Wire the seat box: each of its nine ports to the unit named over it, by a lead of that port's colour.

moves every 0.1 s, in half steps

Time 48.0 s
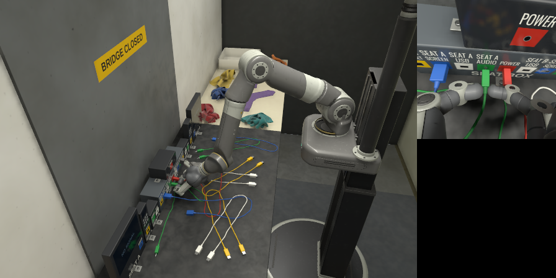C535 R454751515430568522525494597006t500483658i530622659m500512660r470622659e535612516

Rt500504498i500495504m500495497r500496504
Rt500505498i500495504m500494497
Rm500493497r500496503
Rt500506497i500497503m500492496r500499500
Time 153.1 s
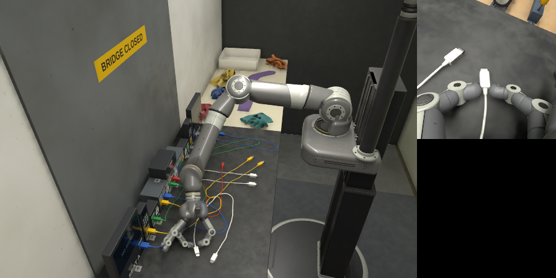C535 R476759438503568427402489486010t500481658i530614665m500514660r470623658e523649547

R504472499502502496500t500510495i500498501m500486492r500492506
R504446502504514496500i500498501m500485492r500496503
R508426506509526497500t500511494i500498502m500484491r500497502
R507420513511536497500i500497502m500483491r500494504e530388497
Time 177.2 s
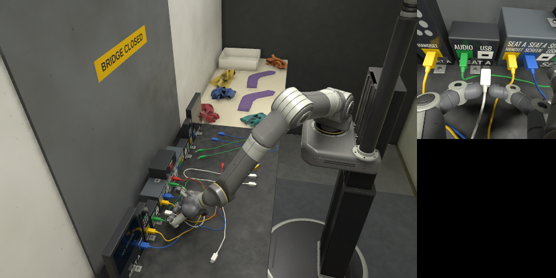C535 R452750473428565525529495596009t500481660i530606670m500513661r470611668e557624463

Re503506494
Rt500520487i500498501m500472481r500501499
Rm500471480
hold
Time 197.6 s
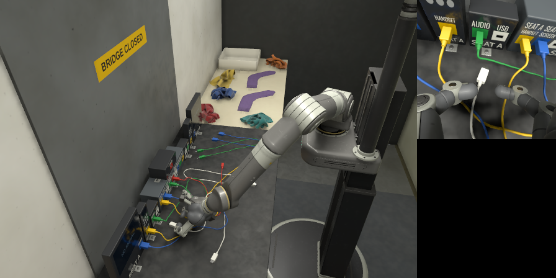C535 R460753465434571524523488597026t500474658i530625657m500524660r470625656e565625455

hold
hold
R492504494497516497500m500499500
R483508488493532493500t500503499i500497503m500495498r500496503
R479512492493538490500t500501500i500499500m500498500r500499501
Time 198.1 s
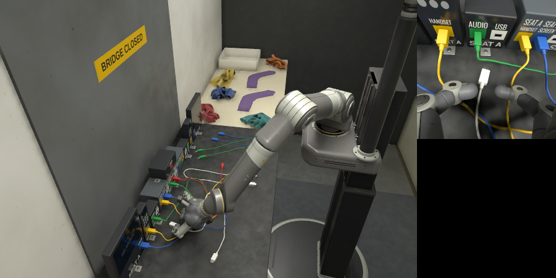C535 R458754464439573531534490593025t500474658i530624657m500522659r470624657e558625461

R484516498493536490500t500505498i500496504m500494497r500496504
R493516501493526493500t500500501i500501499m500501501r500502499
R496514501496514496500i500504496
R499512501i500504496m500503502r500502498
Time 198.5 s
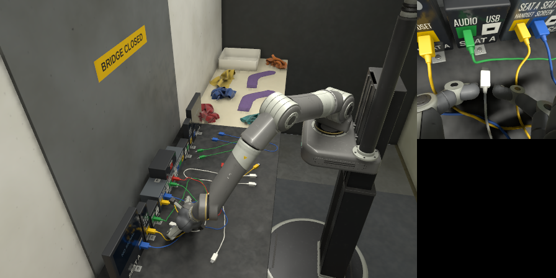C535 R456757464450578539552491585020t500477657i530622659m500520659r470623658e549630468

R497508500i500502498
hold
hold
hold
R501500501t500506500m500495500
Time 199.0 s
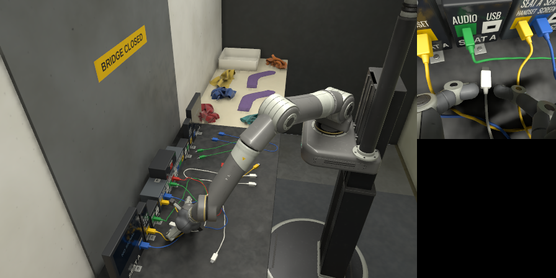C535 R456758464451578539552491585023t500476658i530625656m500522660r470625657e548631468

hold
Rm500495500
Rt500504500m500495500
Rt500503500m500495500
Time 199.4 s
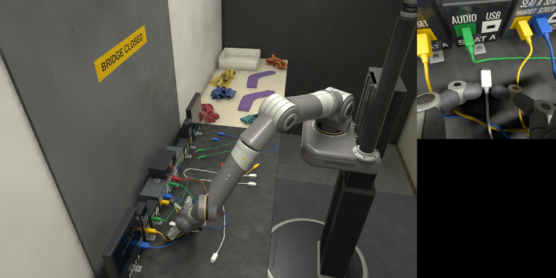C535 R456759464451578539552491585013t500481658i530625656m500517660r470625657e548631468

Rt500503500m500495500
Rt500499499m500499499
Rt500508494i500496504m500485491r500496503
Rt500517488i500493506m500473480r500493506
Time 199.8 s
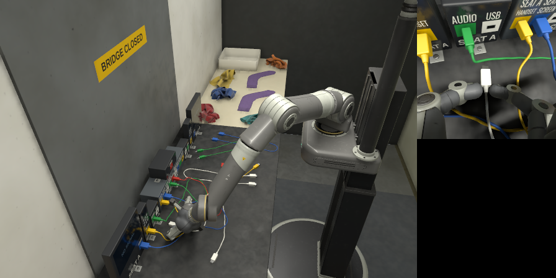C535 R456759464451578539552491585010t500481658i530625657m500514660r470624658e548631468

Rt500524483i500493506m500465471r500493506
Ri500492506r500492506
R499500501t500526481i500492506m500464471r500492506
Ri500492506m500464472r500492506
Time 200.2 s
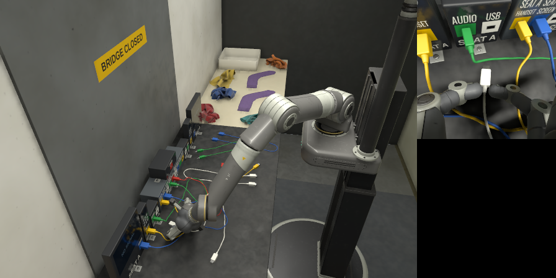C535 R456758464451578539552490585009t500481660i530615665m500513660r470618662e548631468

Ri500492505r500492506
Ri500492505
Rt500527479i500492505r500492506
R500502500i500492505
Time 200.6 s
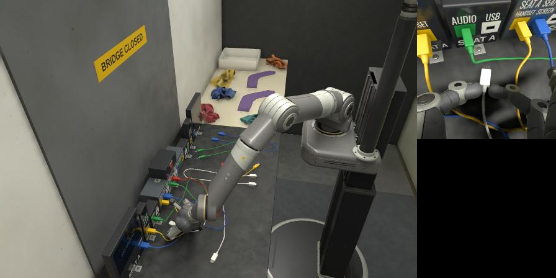C535 R456758464451578540552490585009t500481660i530606671m500513660r470616664e548631468

R501500499i500493504m500465473
R506496497498498504500
R513488499498492507500r500492505
R516482502498482510500i500498501r500492505
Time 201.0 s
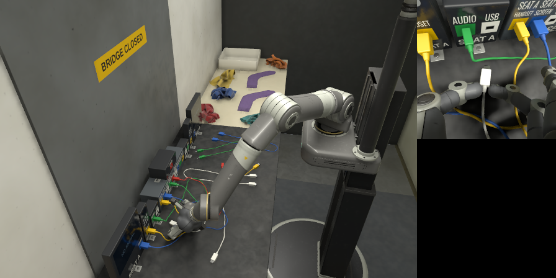C535 R457757464449577538550491586008t500481660i530599675m500513660r470612667e550629467

R517476512497474514500i500498501r500492505
R515472519498470516500r500492505e579478438
R508480517500476511500r500492505e572500440
R500488511498486507500e552514453
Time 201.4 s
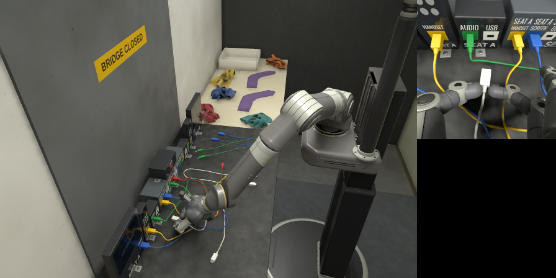C535 R460752467435572525533496594008t500481660i530598675m500513660r470602673e565624456

R497496514498490504500e541526459
R501514524501492501500e555566439
R502514526501492501500t500528480i500499500m500463471r500499500e581608420
R494486506500490506500e604624421
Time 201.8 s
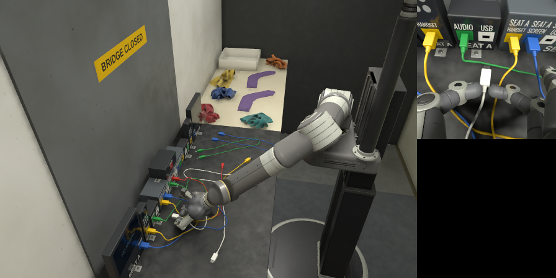C535 R459753471433571521526496597008t500481660i530597676m500513660r470600675e578638443

R479474501500488508500e581626446
R467484512500486508500t500529478i500498501m500463470r500497501e543616473
R459498517498490507500e503576494
R459504514t500531476m500465473r500497501e477536508
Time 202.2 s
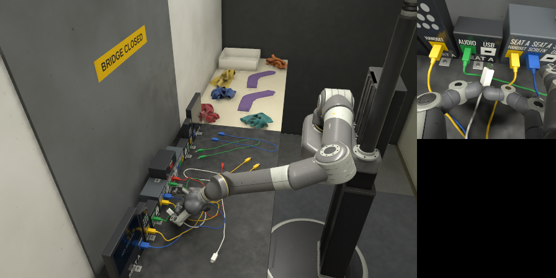C535 R453750473428568514518498598000t500483661i530595676m500499647r470597675e588659436

R474502511i500499500m500479491r500498501
Rt500522483m500492509r500498501
Rt500522483
Rt500523482m500493509
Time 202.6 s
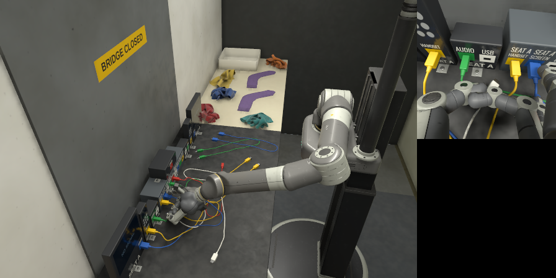C535 R450750474427567514518499598000t500490659i530594676m500486638r470596676e585661437

R499500501t500525479m500492506
R500500500t500525479
Rm500491506
hold
hold
hold
Rt500525478
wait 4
R503500500501502499500t500523481i500502499m500494508r500501500
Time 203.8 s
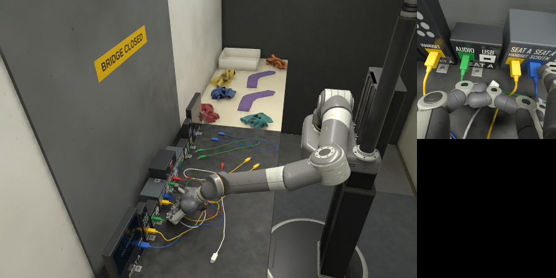C535 R450750474427567514518499598000t500491660i530594676m500485638r470595676e585661437

R508500500501506499500t500511488i500512494m500508515r500511494
R516502502503510494500t500494496i500520488m500528521r500519489e486450508
R516500496503512494500t500484499i500525484m500535520r500527482e477436514
R509498489502510496500t500485500i500516489m500534518r500518487e490466507
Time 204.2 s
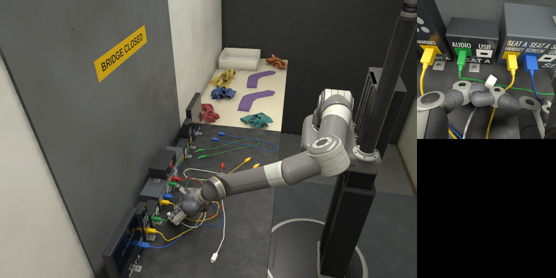C535 R453750474430569520524496597000t500484661i530612666m500494643r470613666e582651439

R509500492502510496500i500510492m500528515r500511491e511508495
R513502499504512496500t500496498i500506495m500513506e524532488
R511500500506514494500t500498498i500505496r500503497
R510500502504512496500
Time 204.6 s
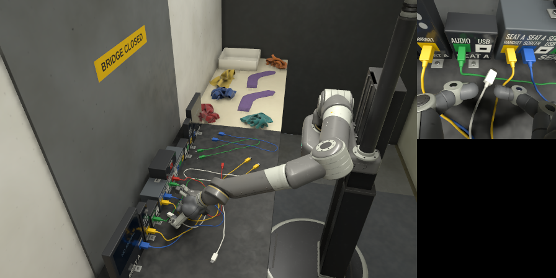C535 R455751472434570526531494595023t500475659i530623658m500522659r470620661e586657437

R508502500503510497500
R506502500501506499500r500503497
R503500500501502499500r500503497
Rr500503497
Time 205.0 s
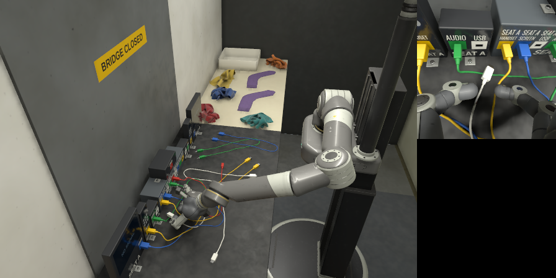C535 R456751473437571532537491593026t500474658i530625657m500523660r470618663e589663436

Rr500503497
hold
R499504499500504494500t500505500m500495500r500508493
R497510494502514484500
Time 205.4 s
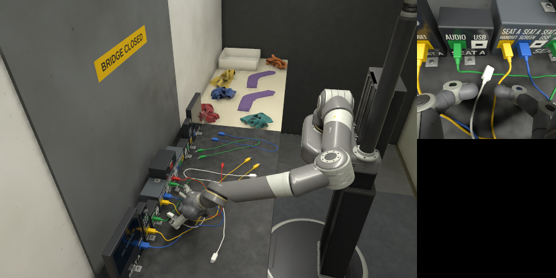C535 R456751472441573534539489591022t500476658i530625657m500521660r470618663e589664436

R495514491505524476500t500505500
R494518494505528473500t500500499
R494520497505524476500t500506496i500496504m500489494r500502498
R497518500505516485500t500499500i500500501m500499500r500504497
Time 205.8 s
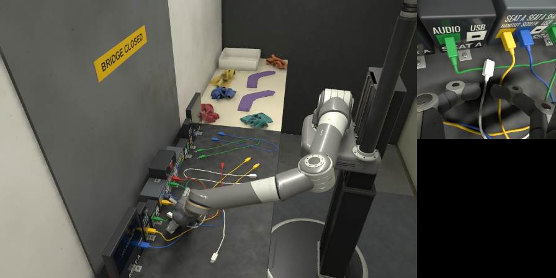C535 R456756471462580546552477582011t500480656i530624658m500514657r470621661e578671441

R501516501502508493500t500506497i500496503m500490495r500501499
R501510499t500500502i500501499m500505503r500504496
R500506500i500503497
Ri500503497
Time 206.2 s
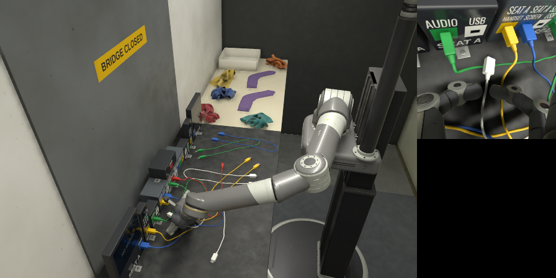C535 R456758471464580547554476581012t500481657i530621660m500516659r470624657e575673443

Ri500505496
hold
hold
R500498500t500505500i500503497m500496500
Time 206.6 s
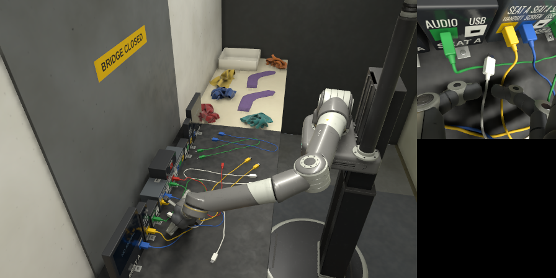C535 R456758471464581547554476581013t500481658i530623658m500517660r470625657e575673443

R500496500
Rt500505500m500495500
Rt500504500i500502498m500495500
Rt500503500m500495500
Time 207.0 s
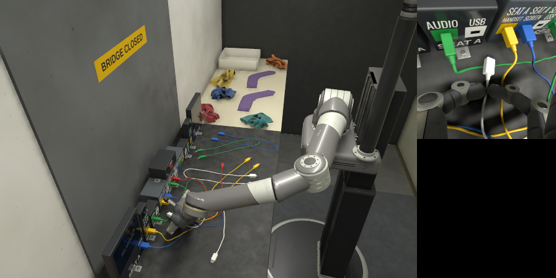C535 R456757471464581547554476581003t500486658i530622660m500512660r470625657e575673443

R500500500t500503500m500495500
Rt500504500m500495500
Rt500505500m500494500
Rt500500499m500498499
